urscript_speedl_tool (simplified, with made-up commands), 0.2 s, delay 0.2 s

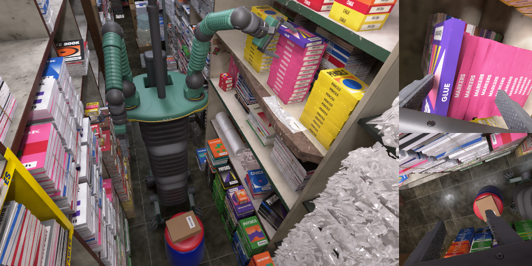R -324 843 727, 5 97 -26, -20 26 95, 69. L 369 410 956, 82 47 32, -43 88 -17, 106. Base. Camera 2130, 2 71 71, 100 -3 0

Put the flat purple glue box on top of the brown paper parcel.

right: speedl(in_tool([0.000, 0.000, 0.000, 0.00, 0.00, 0.00]), a=5)
right: rq_move(95)
left: speedl(in_tool([-0.001, -0.034, -0.003, 0.68, -0.01, 0.00]), a=5)
left: rq_move(69)
set_base([0.000, 0.000, 0.00])
